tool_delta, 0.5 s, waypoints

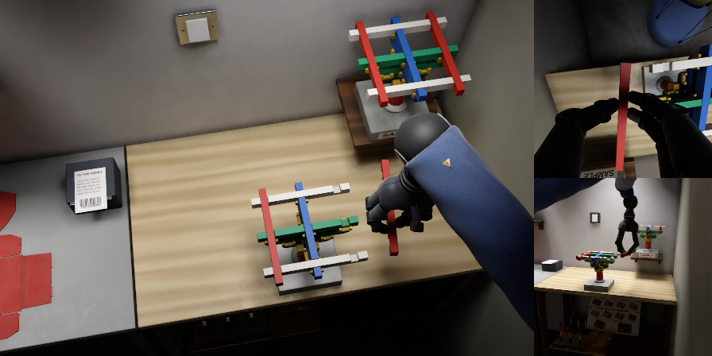R 242 1103 484, -6 100 0, -100 -6 1, 10, tips 0 -17 176, 15 16 178, -15 16 178. Base. Camera 1343, -1 88 47, 100 1 0

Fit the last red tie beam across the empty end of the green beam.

R517553491500501493490t500512495i500491497m500491497 B500500500
